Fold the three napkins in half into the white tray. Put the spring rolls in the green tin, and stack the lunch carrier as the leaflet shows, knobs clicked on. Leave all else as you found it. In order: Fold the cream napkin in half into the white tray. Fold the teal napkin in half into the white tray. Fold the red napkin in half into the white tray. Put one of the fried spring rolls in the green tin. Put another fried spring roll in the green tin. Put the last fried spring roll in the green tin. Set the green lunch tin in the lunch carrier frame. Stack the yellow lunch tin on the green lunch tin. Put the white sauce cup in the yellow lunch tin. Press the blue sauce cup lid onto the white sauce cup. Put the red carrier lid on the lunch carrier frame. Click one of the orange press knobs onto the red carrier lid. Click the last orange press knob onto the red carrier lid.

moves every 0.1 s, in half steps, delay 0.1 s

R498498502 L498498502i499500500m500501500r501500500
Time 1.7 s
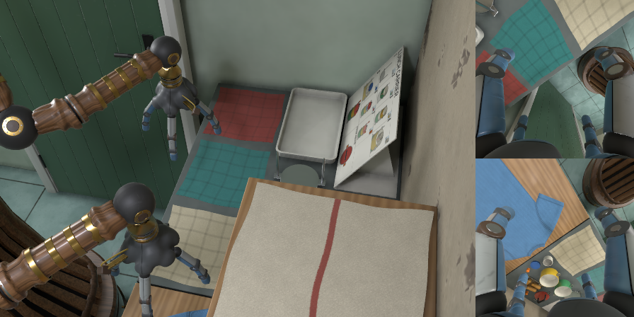C548 R436777406500600500513500599195t500390679i609500679m500609679r391500679e342717361 L440781530500600500487500401195t500610679i610500679m500390679r390500679e351719476

R499500504t500506500i494500500m500494500r506500500 L498500500t500494500i494500500m500506500r506500500
R499502506500502500500t500512500i489500500m500489500r511500500 L500504498500498500500t500488500i488500500m500512500r512500500
R499504508500504500500t500511500i489500500m500489500r511500500 L500506498t500489500i488500500m500512500r512500500
R499506508500506500500t500508500i489500500m500489500r511500500 L501506496500496498500t500491500i489500500m500511500r511500500
R499508510502506500500t500506500i489500500m500489500r511500500 L501508494502496498500t500494500i489500500m500511500r511500500
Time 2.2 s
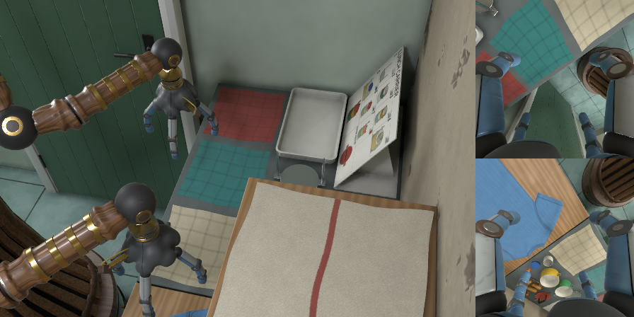C548 R436778407500600500515500599176t500402679i598500679m500598679r402500679e342718361 L441782530500600500488500401175t500598679i597500679m500403679r403500679e351719476

R500510512502506500500t500505500i489500500m500489500r511500500 L503508492502496500500t500495500i489500500m500511500r511500500
R500510512502506500500t500506500i489500500m500489500r511500500 L503510490500494500500t500494500i489500500m500511500r511500500
R502510512502508500500t500507500i489500500m500489500r511500500 L502510488500494498500t500493500i489500500m500511500r511500500
R502512514502510500500t500508500i489500500m500489500r511500500 L504512487502494498500t500492500i489500500m500511500r511500500
R500514516502510500500t500508500i489500500m500489500r511500500 L504514487502494498500t500492500i489500500m500511500r512500500
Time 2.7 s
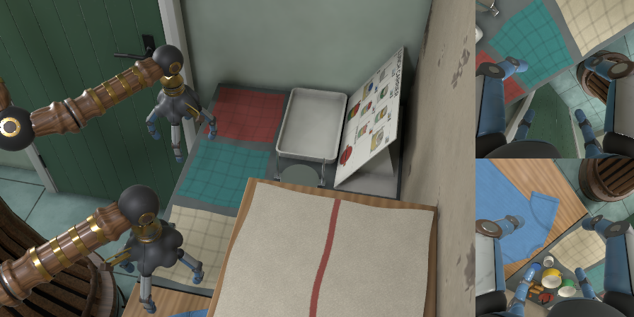C548 R437781409499600502522498597149t500413679i581500679m500581679r419500679e342719364 L442785526501600501493501400148t500587679i580500679m500420679r420500679e350718475

R500516516502510500500t500508500i489500500m500489500r511500500 L504514487502492498500t500491500i488500500m500512500r512500500
R502516516502510500500t500509500i489500500m500489500r511500500 L504514485502492498500t500491500i488500500m500512500r512500500
R502516518502510500500t500509500i488500500m500488500r512500500 L506516485502492500500t500491500i488500500m500512500r512500500
R502518518502510500500t500509500i488500500m500488500r512500500 L506516483502492500500t500491500i488500500m500512500r512500500
R503518520502512500500t500510500i488500500m500488500r512500500 L506516483502492498500t500489500i488500500m500512500r512500500
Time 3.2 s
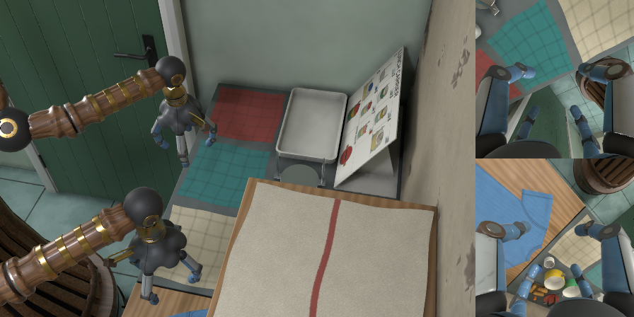C548 R438786413499600505532496595118t500426679i564500679m500564679r436500679e343722368 L444790522501600504501504400116t500573679i563500679m500437679r438500679e349718474

R501518520502512500500t500511500i487500500m500487500r513500500 L506518483502492498500t500488500i488500500m500512500r511500500
R501518520502512500500t500512500i494500500m500494500r506500500 L508518481502492498500t500488500i494500500m500506500r506500500
R503520520504514499500t500512500i495500500m500495500r505500500 L508518481502490498500t500487500i496500500m500504500r504500500
R503520522504514499500t500512500 L508518481502490498500t500499499i497500499m500503499r502500499
R503522520502514500500t500507498i487500497m500487497r513500497 L506518481502490498500t500493497i486500496m500514496r514500496
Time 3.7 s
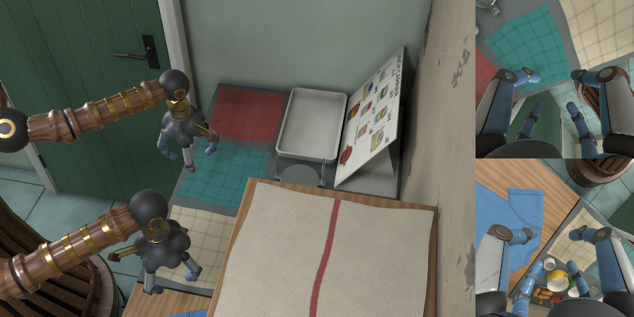C548 R439792418500600508544493590087t500444679i551500679m500551679r449500679e343725372 L447795516502600506510506401085t500555679i550500679m500450679r450500679e348717472

R503522520502514500500t500502500i499500500m500499500r501500500 L507520479502490498500t500496500i499500500m500501500r501500500
R503520522504512499500t500502500 L508520481502490498500t500497501
R503520522504512499500i505500501m500505501r495500501 L508520481502490498500t500498501
R503522522502514500500 L507520479502490498500
R503522522502514500500 L507520479502490498500t500498500
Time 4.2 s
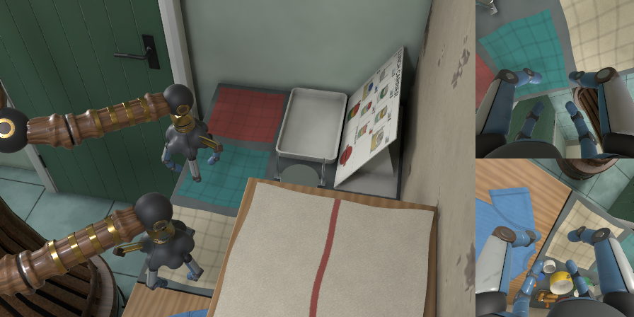C548 R441799424500599511555491583079t500451679i549500679m500549679r451500679e343727377 L449801510503600508520507402079t500551679i548500679m500452679r452500679e349716472

R503522522504514499500 L508520481502492498500i501500500m500499500
R501522520504514499500 L508518481501492496500
R501522520502514500500 L505518479502490498500
R503518520502514500500 L505520479502490498500
R503520520504514499500e511498511 L508518481502490498500
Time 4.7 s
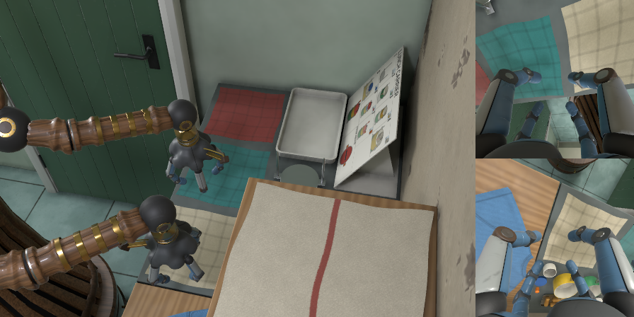C548 R442805429501599513566489575079t500451679i549500679m500549679r451500679e343730382 L452807504504599511529509405079t500549679i549500679m500451679r451500679e350715471

R503520520504512499500e510498511 L508518481502490498500
R503520520502512500500 L508518481502492498500
R501520520502512500500 L506518483502492498500
R501518520502512500500 L506516483502492498500
R500516518502512500500 L506514483500492498500
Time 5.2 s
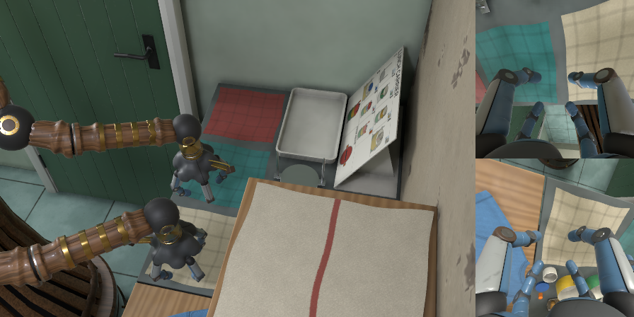C548 R443812434502599516574488566079t500451679i549500679m500549679r451500679e344731386 L454813499504599513537511408079t500549679i549500679m500451679r451500679e352715472

R502516516502512500500 L506514485500492498500
R502516516504510499500 L504514485502492498500
R500516516502508500500 L504514485502492498500
R500514514502510500500 L504512487502494498500
R502512514502510500500 L505512489500494498500
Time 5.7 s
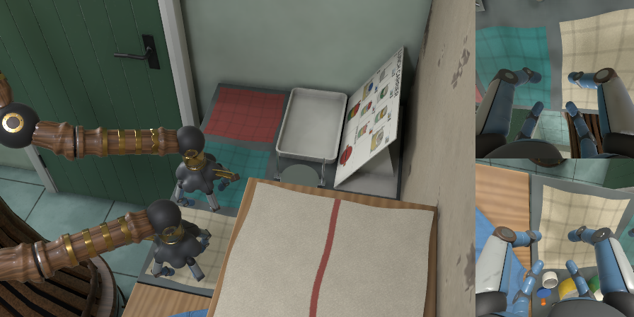C548 R444817438503598518580487558079t500451679i549500679m500549679r451500679e344732389 L456817494504599515545512411079t500549679i549500679m500451679r451500679e354714473

R500510514502508500500 L503510490500494498500
R500510514502506500500 L503510490502496498500
R499510510502506500500 L503508492502496498500
R499508508500506500500 L501508494500496500500
R501506508500506498500 L501506494500496500500
